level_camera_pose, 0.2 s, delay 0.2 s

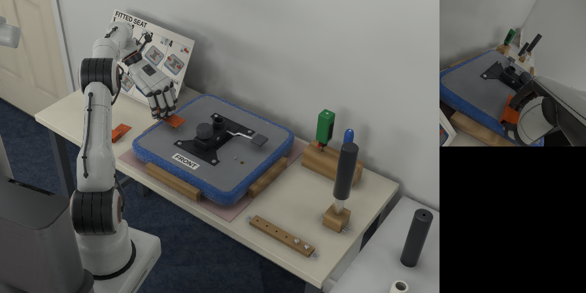R -194 1178 1627, 8 100 -1, 77 -7 -63, 27, tips 21 43 176, 30 90 178, 6 91 178, -18 84 173, -39 87 155. Base. Camera 1298, 0 64 77, 100 0 0
R451795657508600499577493437027t500500500i500500500m500500500r500500500l500500500 B500500500

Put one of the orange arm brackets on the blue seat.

R452797657508600499577493437012t503530490i499478493m500490496r500501500
